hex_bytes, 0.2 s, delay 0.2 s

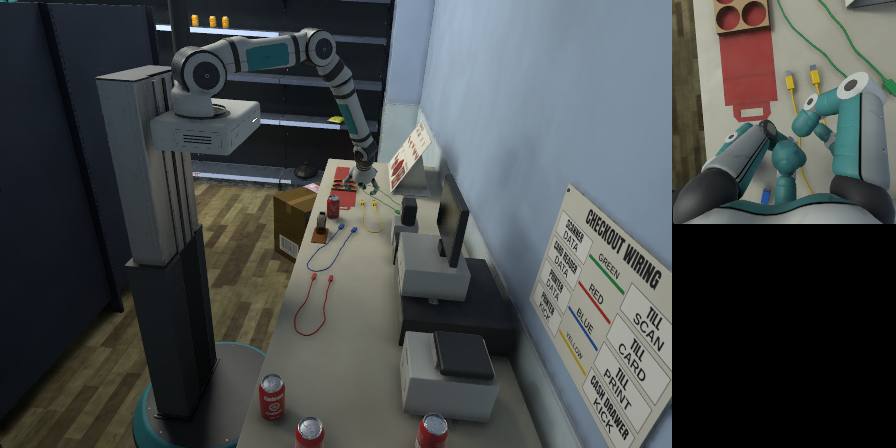R 140 648 1578, 4 83 56, 42 49 -76, 51, tips 0 26 107, 25 -8 108, 29 40 147, 16 -20 76, -46 -16 147. Base. Camera 760, 2 46 89, 100 -5 0

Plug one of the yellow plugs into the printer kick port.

85C8188388C285A72DA8C800800800800800800800800800800800800800800800800800800
